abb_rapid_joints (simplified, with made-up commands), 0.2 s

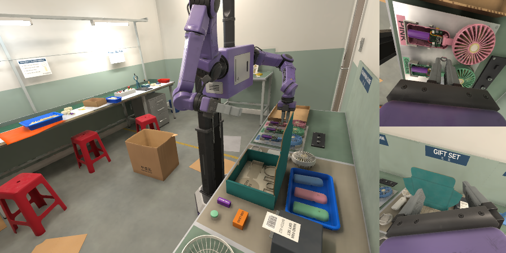R joints 161 21 -76 142 -128 111 136, 309 -439 342, 94 27 -21, 33 -88 34, 94. L joints 68 59 78 129 -93 -88 14, 336 181 70, 0 0 -100, 100 7 0, 14. Torso joints 838. Base. Camera 574 -992 574, -61 68 -41, 77 63 -11
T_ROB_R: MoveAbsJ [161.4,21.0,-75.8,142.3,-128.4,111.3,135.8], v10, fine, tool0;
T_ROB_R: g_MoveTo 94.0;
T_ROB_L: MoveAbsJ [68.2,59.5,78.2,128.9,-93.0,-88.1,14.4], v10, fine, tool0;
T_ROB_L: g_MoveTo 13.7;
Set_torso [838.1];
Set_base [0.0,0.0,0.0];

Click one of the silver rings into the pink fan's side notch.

T_ROB_R: MoveAbsJ [161.3,21.0,-75.7,142.3,-128.2,111.3,135.8], v10, fine, tool0;
T_ROB_L: MoveAbsJ [65.6,58.6,75.9,127.6,-97.9,-84.9,14.4], v150, fine, tool0;
T_ROB_L: g_MoveTo 0.3;
Set_base [0.1,0.0,0.0];
